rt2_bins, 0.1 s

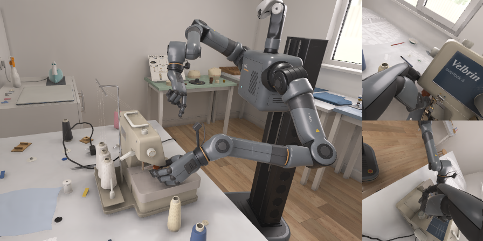R 516 145 1000, 41 -11 -91, -42 86 -30, 0, tips 35 77 95, 30 110 121, 6 40 65, -13 38 60. L 572 405 863, 69 -53 -49, -51 -84 19, 12, tips 16 -24 124, 25 -61 125, 6 -44 75, -13 -40 66. Base. Camera 606 1051 1312, -14 -91 -38, -99 13 6

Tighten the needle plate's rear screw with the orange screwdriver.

0 128 128 128 128 128 128 255 128 128 128 128 128 128 128 128 128 128 128 128 128 128 127 128 128 128 232 128 128 128 128 129 128 128 128 128 128 128 128 128 128 128
